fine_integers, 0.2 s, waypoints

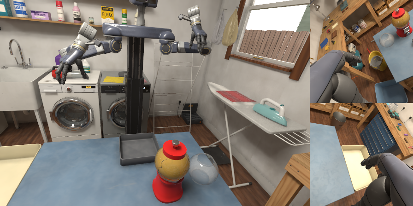R 500 -438 1218, 0 0 -100, 64 -77 0, 96, tips 15 -12 123, 24 105 124, 6 106 125, -10 40 66, -21 39 59. L 409 259 1379, 0 0 -100, -100 0 0, 96, tips 15 12 123, 23 -106 124, 6 -106 125, -10 -40 67, -21 -39 59. Base. Camera 1302 -324 1468, -84 33 -43, 32 94 9
49987,-43799,121798,-29488,-10755,-69,9600,1505,-1228,12299,2371,10539,12434,609,10631,12534,-993,4015,6646,-2110,3899,5916,40864,25901,137864,-22212,22187,31,9600,1509,1229,12299,2319,-10557,12428,594,-10619,12530,-1015,-4029,6660,-2106,-3872,5941,0,0,0

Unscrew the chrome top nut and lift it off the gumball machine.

49852,-43257,122018,-29528,-10771,-39,9600,1492,-1201,12307,2376,10543,12432,544,10631,12533,-998,4048,6644,-2085,3898,5913,40732,26506,137769,-22229,22218,-24,9600,1504,1200,12308,2260,-10566,12423,550,-10620,12530,-1020,-4044,6613,-2073,-3870,5940,3927,-1099,1227
